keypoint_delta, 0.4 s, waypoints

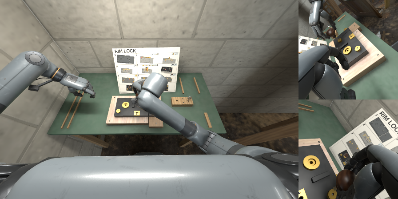R -52 456 325, -2 100 4, -53 -5 85, 42, tips 17 17 123, 26 76 125, 6 76 124, -14 42 57. L -337 444 312, -1 100 0, -100 -1 0, 27, tips 17 -16 108, 27 -76 109, 6 -43 75, -13 -40 66. Base. Camera 1454, 0 84 55, 100 0 0

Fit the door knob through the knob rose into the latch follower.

R414503485491500514506500490t501515497i499491499m500492498r500499501 L500500500496500500505500500t500500500i500500500m500500500r500500500 B500500499
